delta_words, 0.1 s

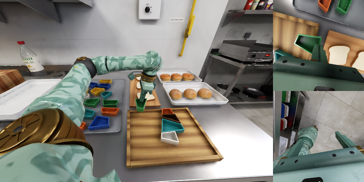R 398 215 -186, 0 100 0, 63 0 -77, 110. L 29 333 415, -20 98 -1, -8 0 100, 3. Base. Head 50 34. Camera 1303, 0 56 83, 100 0 0

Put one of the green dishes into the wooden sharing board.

R right 0 tipaway 0 L right 28 near 58 tipnear 1 ccw 2 close 3 B500500500
